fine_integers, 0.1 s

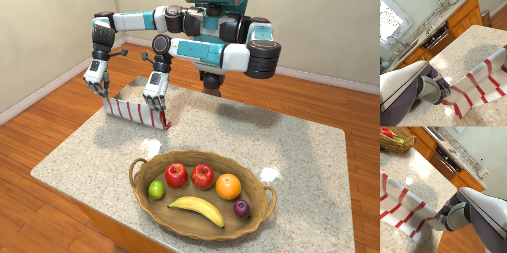R 513 -287 113, 1 0 -100, 100 7 1, 0, tips 15 43 121, 22 49 119, 5 49 124, -12 48 119, -28 50 106. L 500 -60 113, 2 0 -100, -100 -6 -2, 0, tips 16 -41 122, 22 -53 120, 6 -49 124, -13 -48 120, -27 -50 106. Camera 982 311 627, -63 -29 -72, -41 91 -1
51312,-28695,11253,21409,22898,176,0,1550,4294,12147,2158,4915,11936,546,4895,12362,-1246,4784,11897,-2803,5017,10622,50015,-6010,11305,-22789,21434,-166,0,1634,-4113,12241,2220,-5266,12041,592,-4886,12399,-1286,-4762,11990,-2746,-5001,10598

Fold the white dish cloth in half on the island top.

54448,-28513,8397,21395,22871,205,31,1969,7320,10378,1929,3404,11235,491,3781,11757,-1245,4869,11893,-2802,5034,10648,53086,-5746,8452,-22791,21431,-225,19,2021,-7410,10293,1950,-3593,11256,481,-3708,11769,-1287,-4757,11989,-2756,-5003,10599
